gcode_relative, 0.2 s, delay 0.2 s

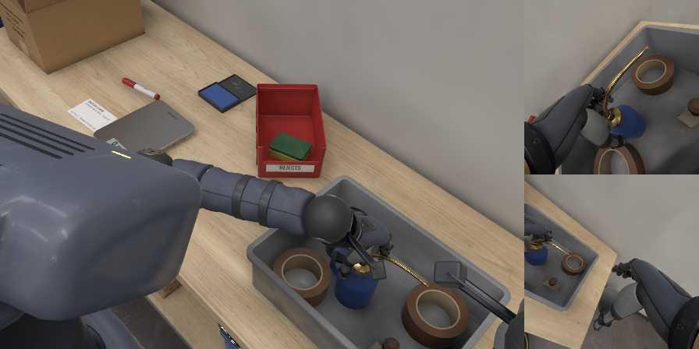R 461 -233 320, 0 0 -100, 100 0 0, 96, tips 15 -12 123, 21 106 124, 4 106 125, -13 107 122, -28 104 102. L 559 22 114, 0 0 -100, -98 17 0, 72, tips 15 -3 124, 21 -91 126, 4 -91 125, -13 -91 122, -28 -92 108. Camera 59 -197 903, 48 48 -74, 72 -69 3

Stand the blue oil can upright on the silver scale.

T2 G91 G1 X0.0 Y0.0 Z0.0 A0.0 B0.0 C0.0 S45.2
T2 M100 (thumb) 0.1 -5.1 0.1
T2 M100 (index) 0.0 5.6 0.0
T2 M100 (middle) 0.0 6.0 0.1
T2 M100 (ring) 0.0 6.1 0.1
T2 M100 (little) 0.1 5.6 0.4
